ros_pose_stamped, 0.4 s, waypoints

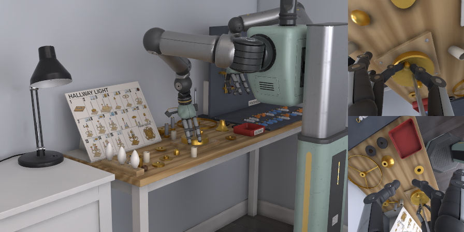R 482 -276 215, 0 -1 -100, -93 37 0, 25, tips 0 -22 145, 23 100 131, 0 20 146, -23 102 129. L 503 21 60, 1 -17 -99, 85 -51 9, 13, tips 0 18 145, 23 -79 145, 0 -13 146, -23 -78 145. Base. Camera -854 1641 630, 65 -73 -23, -75 -66 0
right_pose: {position: {x: 0.4824, y: -0.2765, z: 0.2152}, orientation: {x: 0.560, y: -0.828, z: 0.003, w: 0.001}}
right_gripper: {position: 0.0252}
right_thumb: {thumb_x: 0.0000, thumb_y: -0.0224, thumb_z: 0.1450}
right_index: {index_x: 0.0230, index_y: 0.1004, index_z: 0.1312}
right_middle: {middle_x: 0.0000, middle_y: 0.0205, middle_z: 0.1463}
right_ring: {ring_x: -0.0230, ring_y: 0.1024, ring_z: 0.1293}
left_pose: {position: {x: 0.5027, y: 0.0211, z: 0.0604}, orientation: {x: 0.869, y: 0.487, z: -0.039, w: 0.076}}
left_gripper: {position: 0.0132}
left_thumb: {thumb_x: 0.0000, thumb_y: 0.0178, thumb_z: 0.1447}
left_index: {index_x: 0.0230, index_y: -0.0787, index_z: 0.1445}
left_middle: {middle_x: 0.0000, middle_y: -0.0131, middle_z: 0.1459}
left_ring: {ring_x: -0.0230, ring_y: -0.0778, ring_z: 0.1448}
base: {forward: 0.0000, left: 0.0000, turn_left: 0.000}

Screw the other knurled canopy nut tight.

right_pose: {position: {x: 0.4825, y: -0.2759, z: 0.2152}, orientation: {x: 0.560, y: -0.828, z: -0.002, w: -0.001}}
right_gripper: {position: 0.0251}
right_thumb: {thumb_x: 0.0000, thumb_y: -0.0225, thumb_z: 0.1449}
right_index: {index_x: 0.0230, index_y: 0.1037, index_z: 0.1279}
right_middle: {middle_x: 0.0000, middle_y: 0.0194, middle_z: 0.1462}
right_ring: {ring_x: -0.0230, ring_y: 0.1017, ring_z: 0.1301}
left_pose: {position: {x: 0.5022, y: 0.0213, z: 0.0596}, orientation: {x: 0.861, y: 0.502, z: -0.039, w: 0.076}}
left_gripper: {position: 0.0167}
left_thumb: {thumb_x: 0.0000, thumb_y: 0.0182, thumb_z: 0.1442}
left_index: {index_x: 0.0230, index_y: -0.0788, index_z: 0.1444}
left_middle: {middle_x: 0.0000, middle_y: -0.0155, middle_z: 0.1454}
left_ring: {ring_x: -0.0230, ring_y: -0.0783, ring_z: 0.1447}
base: {forward: 0.0003, left: 0.0000, turn_left: 0.001}
